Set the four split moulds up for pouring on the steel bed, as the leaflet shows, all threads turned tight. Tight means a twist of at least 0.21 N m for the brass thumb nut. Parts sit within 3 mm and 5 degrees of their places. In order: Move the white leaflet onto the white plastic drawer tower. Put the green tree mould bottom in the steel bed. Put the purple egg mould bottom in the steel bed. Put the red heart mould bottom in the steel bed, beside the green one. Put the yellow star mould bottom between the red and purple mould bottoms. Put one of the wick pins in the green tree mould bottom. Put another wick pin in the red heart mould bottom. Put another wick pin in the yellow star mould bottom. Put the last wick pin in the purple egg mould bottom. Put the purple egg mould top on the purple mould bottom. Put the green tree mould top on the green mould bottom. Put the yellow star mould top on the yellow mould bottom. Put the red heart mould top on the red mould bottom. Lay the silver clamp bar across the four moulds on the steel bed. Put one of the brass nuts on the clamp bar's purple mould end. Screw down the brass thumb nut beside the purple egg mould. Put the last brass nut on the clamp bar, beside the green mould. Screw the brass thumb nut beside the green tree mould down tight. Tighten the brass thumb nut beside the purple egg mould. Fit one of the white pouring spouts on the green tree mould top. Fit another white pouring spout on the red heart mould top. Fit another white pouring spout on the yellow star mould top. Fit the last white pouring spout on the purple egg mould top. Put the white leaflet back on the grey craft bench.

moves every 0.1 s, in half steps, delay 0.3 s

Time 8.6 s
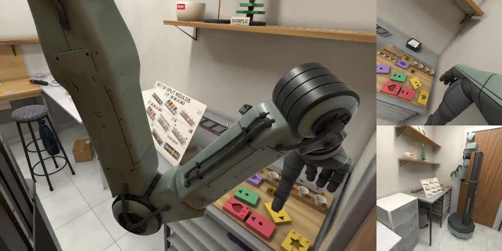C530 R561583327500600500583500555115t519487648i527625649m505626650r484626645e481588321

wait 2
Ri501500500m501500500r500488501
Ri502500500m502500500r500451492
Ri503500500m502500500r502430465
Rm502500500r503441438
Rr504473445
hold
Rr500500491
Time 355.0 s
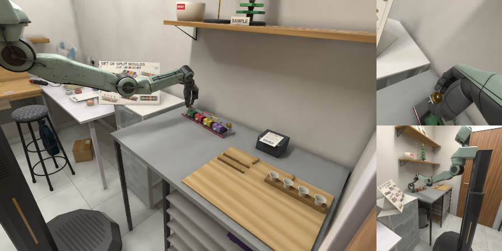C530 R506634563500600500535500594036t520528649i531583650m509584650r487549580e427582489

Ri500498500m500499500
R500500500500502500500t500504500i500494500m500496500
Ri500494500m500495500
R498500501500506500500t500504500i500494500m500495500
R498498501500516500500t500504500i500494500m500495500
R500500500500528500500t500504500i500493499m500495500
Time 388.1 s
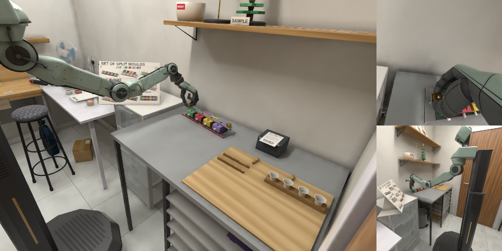C530 R506634564500600500598500517018t518537648i531573649m508577650r487551567e413593498

hold
Rt501500500i500501500
Rt501500500i500501500m500501500
Rt501497500i500504500m500504500
Rt502493500i499508500m500507500r500498505
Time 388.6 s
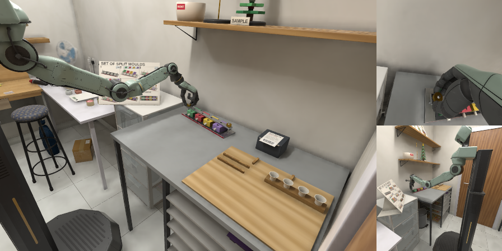C530 R506634564500600500599500517022t517535648i532575649m508578650r487551567e413593499

Ri499509500m500505500r500497507
Rt501496500i499505500m500502499r500497508
Rr500499507
Rm501499500r500500505
hold
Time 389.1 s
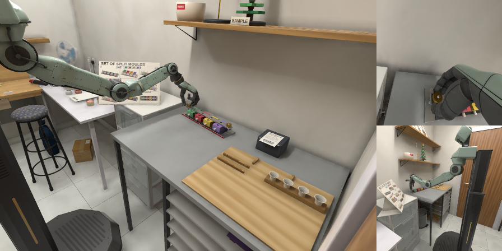C530 R506634564500600500599500517035t519529648i531583650m508584650r487549571e413593499

R500500500r500500502
hold
hold
R493482494500498500500
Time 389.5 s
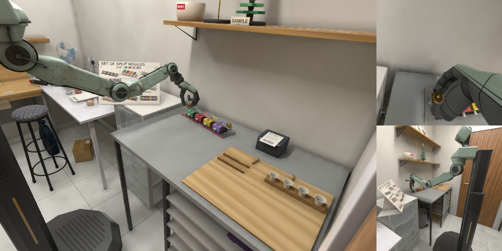C530 R506634564500600500599500517036t519528648i531584650m509584650r487548579e413593499

R486462486499496498500
R474458476500492496500
R463464465500490496500
R456468459501488497500
R453468456501486497500
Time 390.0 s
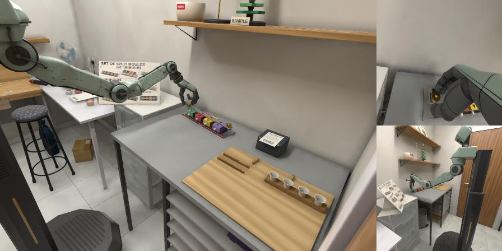C530 R504630562500600500598499518036t519528648i531584650m509584650r487548580e412595498

R447470452500484496500
R443470447500484496500
R439468442502482495500
R435464437502482495500
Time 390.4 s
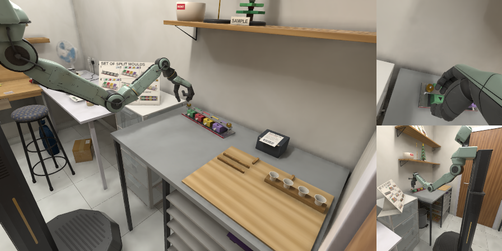C530 R496623554504600502596495527036t519528648i531584650m509584650r487548580e406606491

R431462432502480495500
R426460430502478495500
R423462429502478495500
R427464432502478495500
